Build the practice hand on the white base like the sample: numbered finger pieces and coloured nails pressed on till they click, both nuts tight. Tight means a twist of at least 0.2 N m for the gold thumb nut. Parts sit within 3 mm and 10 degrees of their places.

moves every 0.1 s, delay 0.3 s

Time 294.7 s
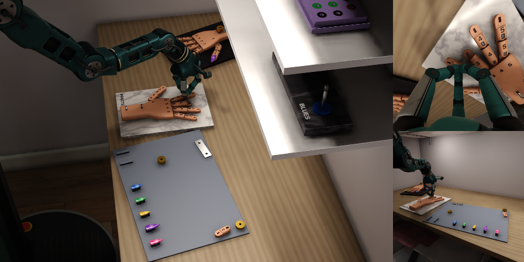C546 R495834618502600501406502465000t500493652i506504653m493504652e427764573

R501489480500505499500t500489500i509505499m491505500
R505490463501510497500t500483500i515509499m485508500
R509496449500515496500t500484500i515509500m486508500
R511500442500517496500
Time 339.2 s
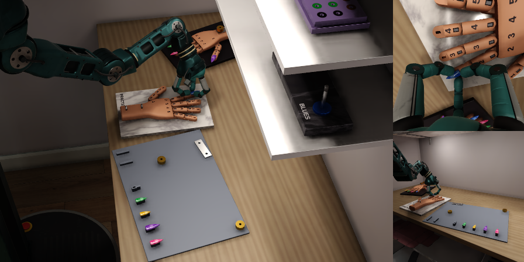C546 R500838620501600496421504561016t500482636i512507635m485509636e436783589

R500495500i502501500
R501496500
R502498501501500501500
R502499501t500505500i496498500m504498500
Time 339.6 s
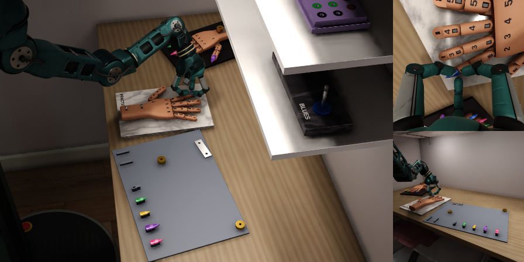C546 R499837620501600496421504561018t500482636i514508636m485509636e436783589

R502500501502499501500
R503500501m504498500
R503500500502499500500t500499500i499500500m501500500
Rt500501499i498499498m502499498
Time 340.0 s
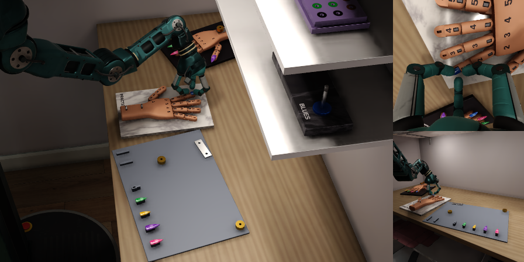C546 R500836620500600497420501560013t500486636i513507636m487507636e437782588

R501500500501500500500t500501500i498499500m502499500
Rt500501500i499499500m501499500
Rt500501500i498499500m502499500
Rt500501501i499500501m501500501
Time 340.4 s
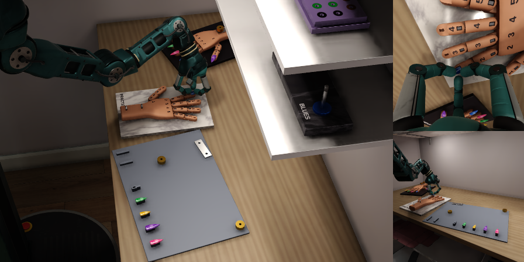C546 R501836621500600499420500560009t500487636i510506635m489506635e437782588

R499501500t500501500i499499500m501499500
R498504500t500501499i498499499m502499499
R497506499t500501500i500500501m500500501
R498507499i501500501m500500501
R499507499
R498510499m499501501
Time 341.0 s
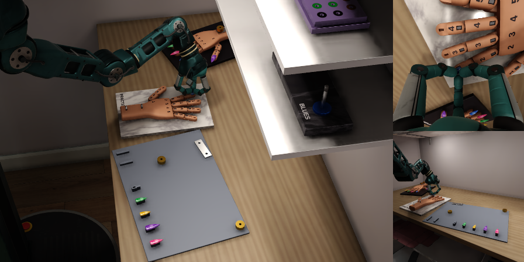C546 R501837621500600500420500560005t500488636i509505636m491505636e437783588

R498513499t500501501
R498514498t500501502
R497515498t500500501i499500500m501500500
R497516498t500500501i498499500m502499500
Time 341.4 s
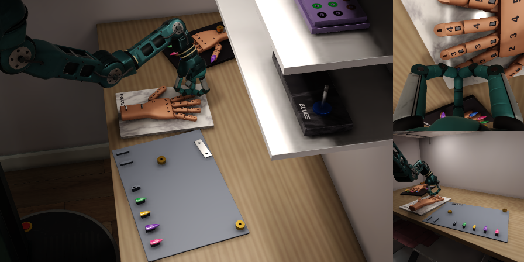C546 R500838620501600500420501560004t500489635i509505635m491505635e437783587

R497517498
hold
hold
R501500501
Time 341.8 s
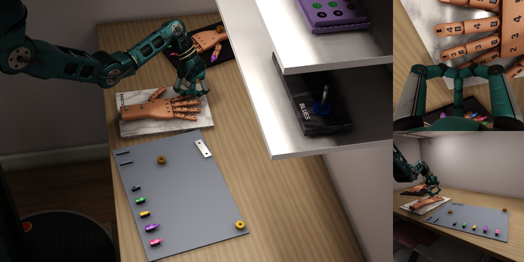C546 R500838620502600500420501560004t500489634i509505634m492505634e436784587

R500497499t500500502i499499501
R499491494t500497501i502501501m497502501
R493485484t500491501i508505501m492505501
R487486466500501500500t500488501i512507501m488507501
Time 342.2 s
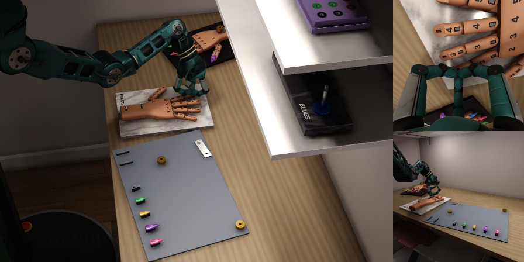C546 R500838621500600500420500560003t500489635i508505635m493504635e437783588

R483494451500502501500m490506501
R481499443500502501500
R481500442
R480501442499502500500
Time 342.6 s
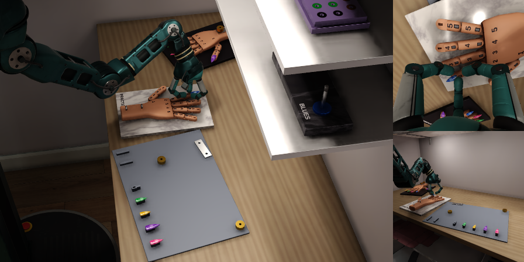C546 R495833607500600500421500561025t500478636i518510636m483510636e432793579

R479500442
R480500441500502500500
R481500442500502501500
R480501442
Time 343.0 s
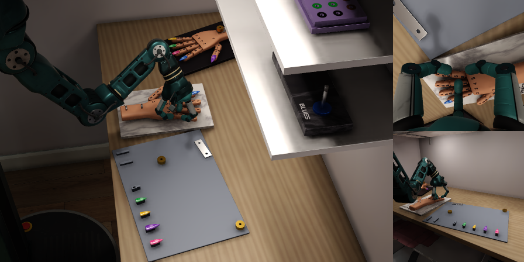C546 R486833582500600500422500563030t500477636i520512636m480512636e421805563

R480501442499502500500
R480500442499502500500
R480500443
R481500443499502500500
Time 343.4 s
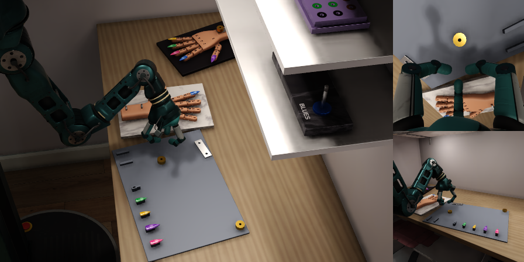C546 R477833556500600500424500565030t500477636i520512636m480512636e411811551

R481501443
R481501443499502500500
R481500446
R484499455
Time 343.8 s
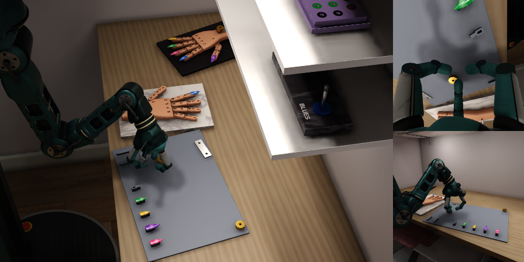C546 R468833531500600500426500567030t500477636i520512636m480512636e401813543

R489501468499501500500
R494503482
R498505494
R500504500
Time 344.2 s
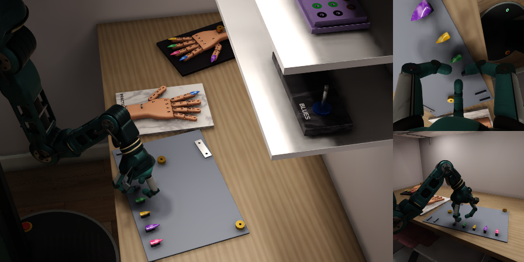C546 R461833512500600500427500568030t500477636i520512636m480512636e397814540

hold
R500500500
hold
hold
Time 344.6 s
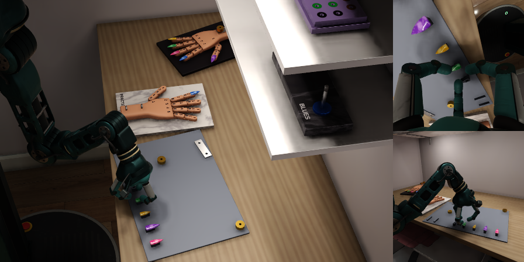C546 R461835510500600499427500568030t500477636i520512636m480512636e396814540

R500505500501500500500
R500510499501499500500
R499512499
R499511499500499500500
R500509500
R500507500
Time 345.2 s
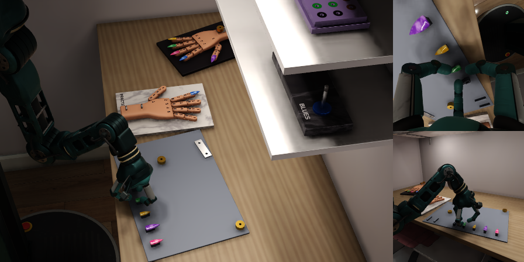C546 R460837510500600500426500568030t500477636i520512636m480512636e394814541

hold
hold
hold
Rt500506500i496498500m504498500
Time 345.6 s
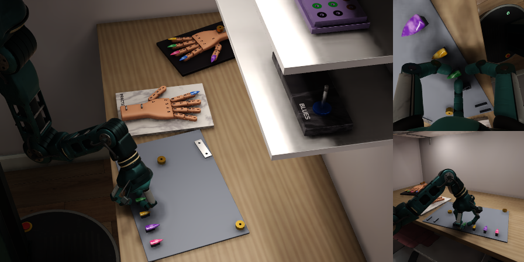C546 R460841510500600500426500567030t500477636i520512636m480512636e393814542

hold
Ri496498500m504497500
Rt500504500i496498500m504497500
Rt500503500i496498500m504497500
Rt500503500i496498500m504497500
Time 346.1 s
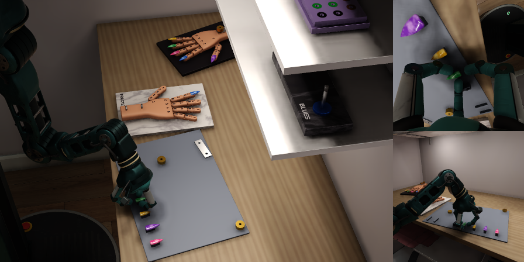C546 R460841510500600500426500567024t500481636i518510636m482510637e393814542

Rt500504500i496497500m504497500
Rt500504500i496497500m501500500
Rt500499500i496497500
Ri496497500m500500499
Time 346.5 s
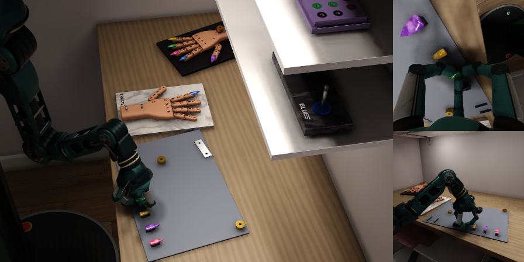C546 R460841510500600500426500567014t500485637i513508636m487508637e393814542

Ri498499500
Rt500504499i498499498m504498498
Rm504498498
Rt500503499
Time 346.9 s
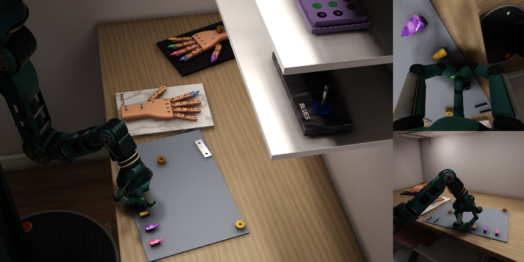C546 R460841510500600500426500567011t500485637i509505637m487508637e393814542

R501499500
R501497500
R501493500
R501489500
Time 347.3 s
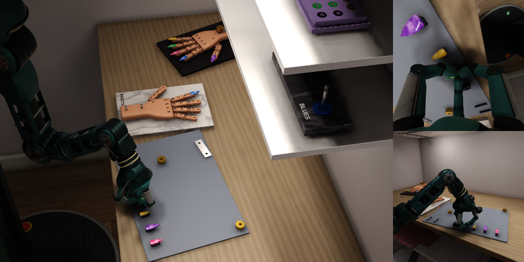C546 R460841510500600500426500567009t500487637i508505636m487508637e393814542

R500489500
R500489500
R500491500
hold
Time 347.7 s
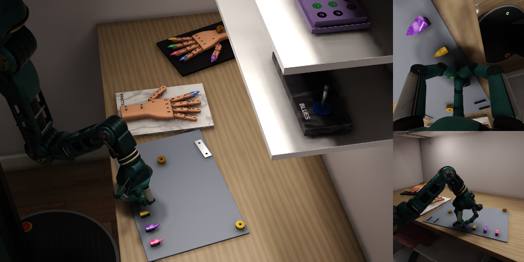C546 R460837510500600500426500567008t500487637i509505636m488507637e395814541

R500499500
hold
hold
R505500511500501500500
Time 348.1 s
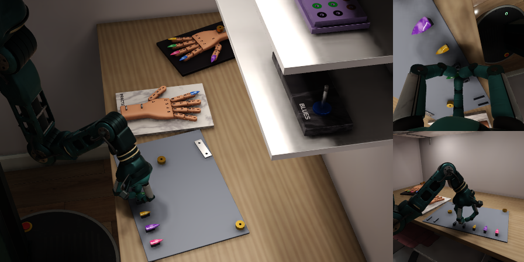C546 R460835510500600500426500567008t500487637i509505636m488507637e396814540

R511500524500503500500
R518500538500504500500
R522500547500504500500
R524500552500505500500
R524500553500506500500t500502498i499500500m504499497
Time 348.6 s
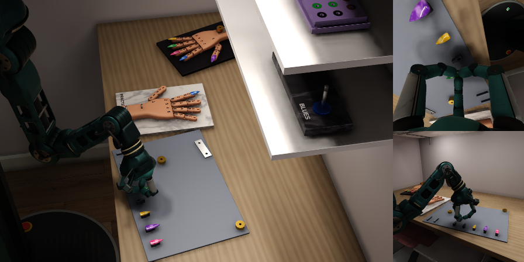C546 R464835517500600500428500569008t500487637i509505636m488507637e397814541

R524500553500506500500
R525500554501505500500
R525500554501505500500
R525500554500505500500
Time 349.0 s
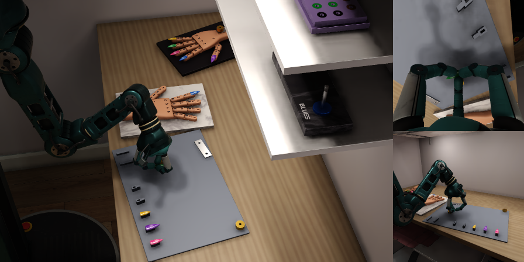C546 R474835539500600499433500575008t500487636i509505636m488507637e406812545

R524499553500505500500
R524499553500505500500
R524500553501505500500m504499498
R525500553501505500500m504499498
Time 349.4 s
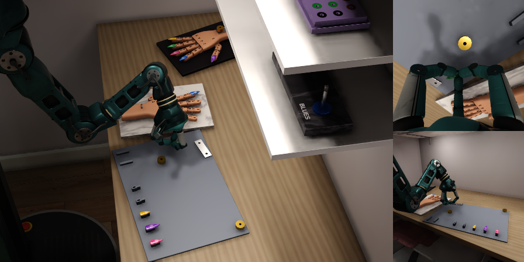C546 R487835566499600499440501580008t500487636i509505636m488507636e422806558

R524500551500505499500m504499498
R522500549500505499500m504499498
R517501539501504500500m504499498
R513502527501503500500m504499498
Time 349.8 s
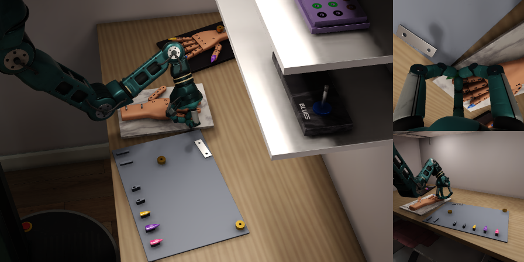C546 R497835586499600499446501584008t500487636i509505636m488507637e431798568

R506504514m504499498
R502505504m504499498
Rm504499498
R500501499m504499498
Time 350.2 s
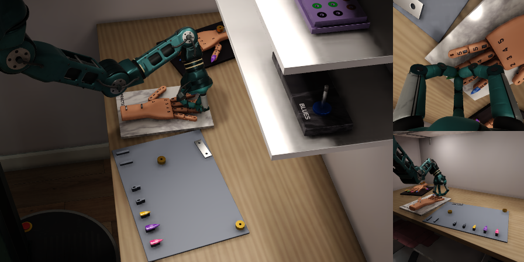C546 R504835602499600499451501587008t500487636i509505636m488507637e441784580

Rm504499498
Rm504499498
Rm504499498
Rm504499498
Rm504499498
Rm504499498
Rm504499497
R500500500500501500500m504499497
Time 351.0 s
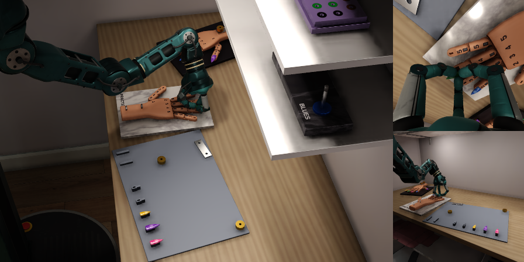C546 R504836601500600499451500587008t500487636i509505636m488507637e441784580

R500500500500502500500
R499500500499502500500m504499498
Rm504499498
R499501500m504499498
R500502499500501499500m504499498
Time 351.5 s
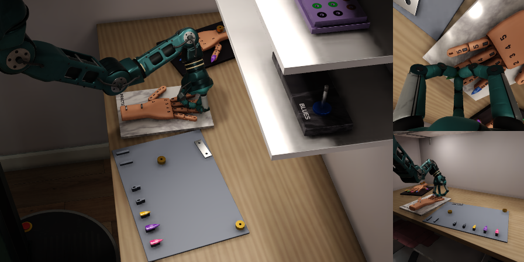C546 R504836601499600499453501588008t500487636i509505636m488507637e441784581

R500503499m504499498
R500503500500500500500m504499498
R500503500m504499498
R500503500m504499498
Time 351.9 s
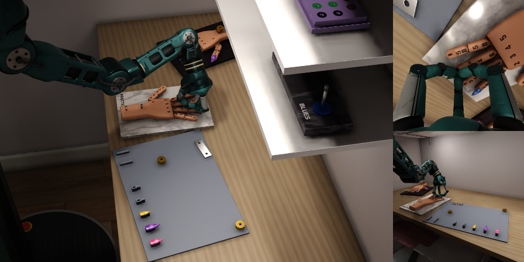C546 R504837601500600498454502589008t500487636i509505636m488507637e441784580

R500502500m504499498
Rm504499497
hold
hold
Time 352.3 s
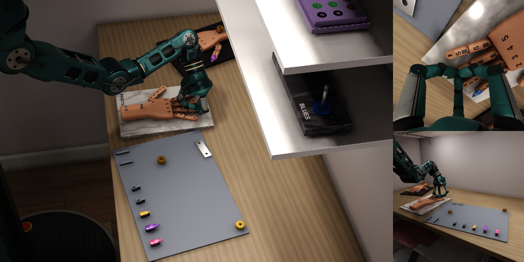C546 R504838601500600498453502588008t500487636i509505636m488507637e441784581

Rt500501499m502500499
Rt500500501m500500501
Rt500499500i501501500m499500500
Rt500498500i502501500m498501500
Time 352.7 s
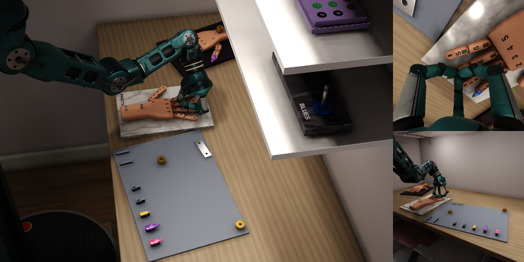C546 R504838601500600498453501588008t500487636i509505636m488507636e441784581

Rt500497500i503502501m497501500
Rt500496500i504502501m497502500
Ri505503501
hold
